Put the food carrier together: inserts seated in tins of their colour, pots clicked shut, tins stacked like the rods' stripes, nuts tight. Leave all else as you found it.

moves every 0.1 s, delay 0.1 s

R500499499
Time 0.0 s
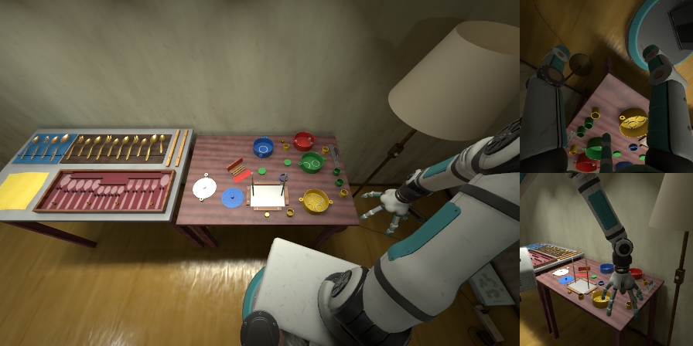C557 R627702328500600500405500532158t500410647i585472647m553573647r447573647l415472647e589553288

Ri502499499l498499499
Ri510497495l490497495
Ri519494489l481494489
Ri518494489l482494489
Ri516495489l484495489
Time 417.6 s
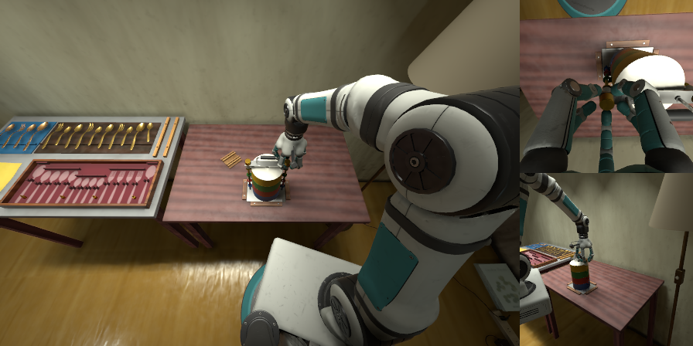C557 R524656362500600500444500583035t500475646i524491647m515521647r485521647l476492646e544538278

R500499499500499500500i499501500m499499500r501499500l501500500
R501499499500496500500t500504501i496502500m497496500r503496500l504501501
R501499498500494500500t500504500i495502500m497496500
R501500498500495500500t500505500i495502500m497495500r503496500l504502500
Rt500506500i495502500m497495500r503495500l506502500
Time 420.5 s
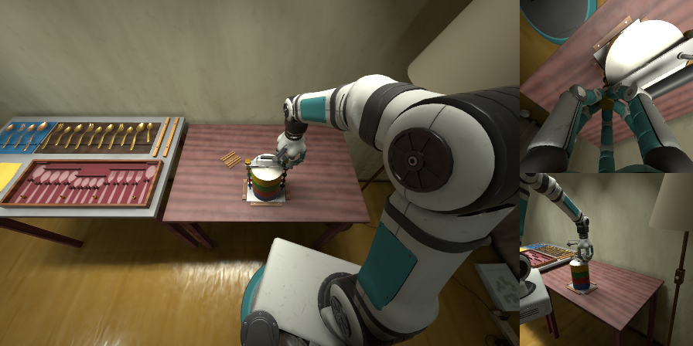C557 R524657362500600500501500600016t500483647i516493646m509514646r492513646l485495646e544538278

R500498499501499500500m501500500r500501500l499500500
R500499498501494500500i500499500
R500499498500481500500t500500499i500500499m500500499r500500499
R500499499500469500500t500499499i501500499m500500499r500500499l500499499
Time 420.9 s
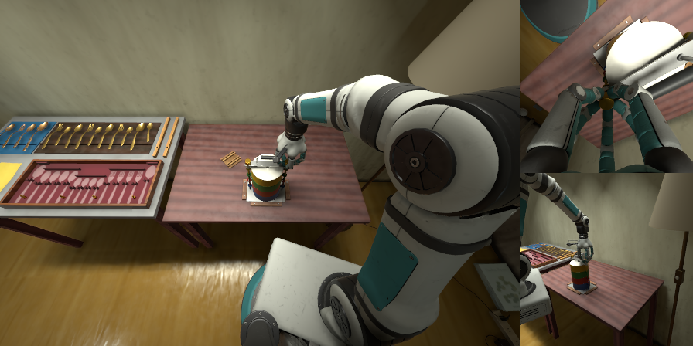C557 R524656362500600501493499600021t500481647i518492647m511515647r491515647l482495647e544538278

R501499499500464500500t500495499i504498499m503503499r498504499l496498499
R501499499500466500500t500493500i507498500m505506500r495507499l493497499
R501499499500479500500t500495500i506500500m505506500r494507499l494498500
Ri503501501m503503501r496503501
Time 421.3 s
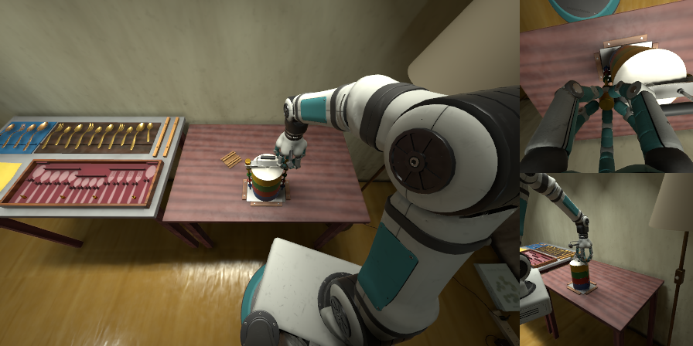C557 R524656362500600500446500584031t500475646i522491646m513519646r488519646l478493646e544538278

Rt500501500m501501500l499500501
Rt500501500r500499501
R500499498500499500500i499501500m499499500
R500499498500496500500t500504500i495502500m497496500r502496500l504501500
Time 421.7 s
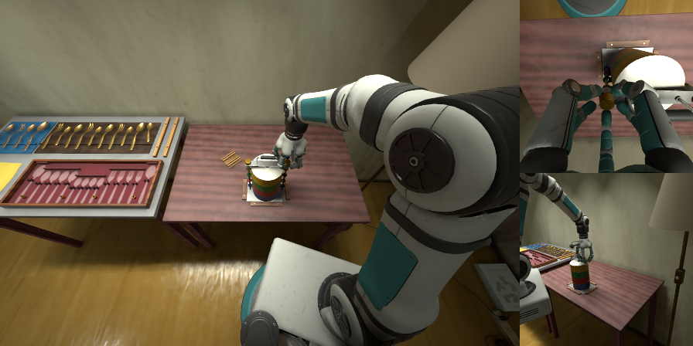C557 R524656362500600500444500583035t500475646i524492647m515521646r485521647l476492647e544538278

R501499499500494500500r503496500l505502500
R501499499500495500500t500504500i495502500m498495500r503496500l505502500
Rt500504500i494502500m498495500r503495500l505502500
Rt500504501i494502500m498495500r503495500l505502500
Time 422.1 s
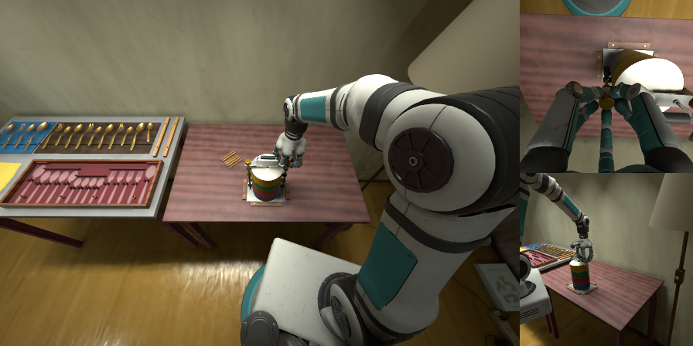C557 R524656362500600500438500579026t500480646i520494647m511519647r488516647l481494647e544538278

R501500498501501500500t500505500i499500499m498494500r503495500l505502500
R501500498501505500500t500499500m498493500r504495500l506502500
R501500498500509500500m499495499r501499499l501500499
R501500498500510500500t500510495i485505493m494489493r507489493l512503493
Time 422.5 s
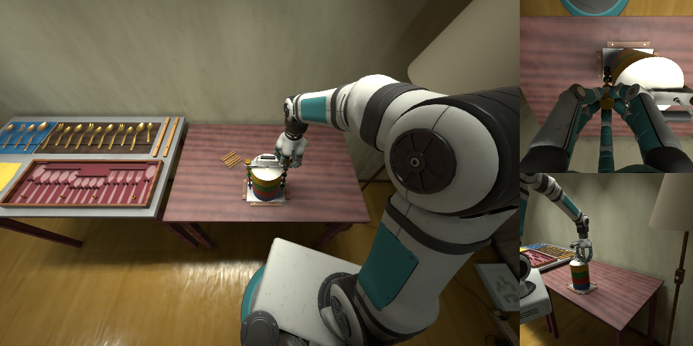C557 R524656362500600500444500583021t500480647i520493647m510515648r490514648l484495648e544538278

R501501498500511500500t500519491i475509486m487481485r513481485l523507485
R501500498500511500500t500524486i468511479m482475478r518475478l530509478
R501499498500511500500l530507478
R501499499500512500500t500521487m483477480r516473478l530505479
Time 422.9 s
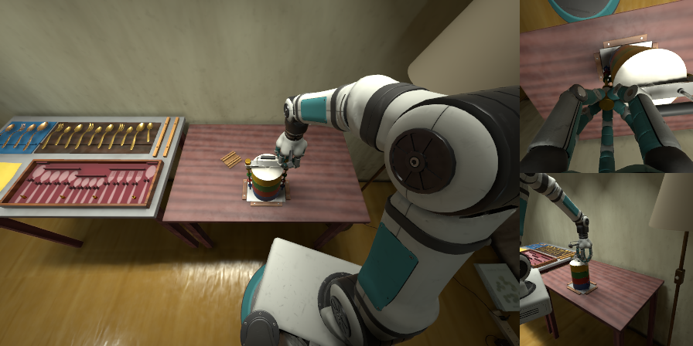C557 R524657362500600500459500591017t500483646i516493646m510513646r493514647l484498647e544538278

R501499499500512499500t500519489i474511483m484480483r513475481l528503482
R501499499500511499500t500521487i472513479m481478480r514472478l530503479
R501499498500511500500i472515479m480479480r513472478
R501499498500511500500r512472479l530502479
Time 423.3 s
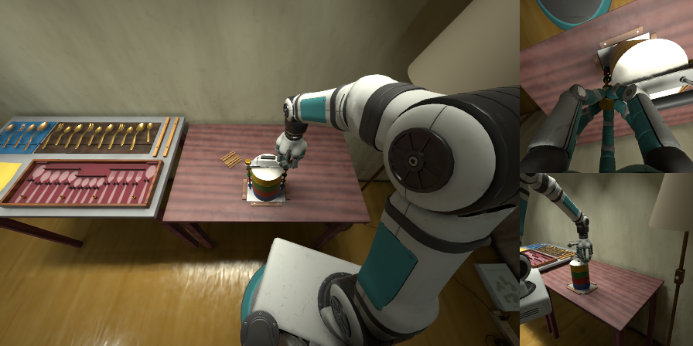C557 R524657362500600500475500597017t500483646i515491646m512512646r495515646l485499646e544538278

R500499498500512499500i473517479m479481480r510472479
R500499498500512499500i473518479m478481480r510470479l530501479
R500499499500512500500i474519479m477482480r508470479l530500479
R500499499500512500500
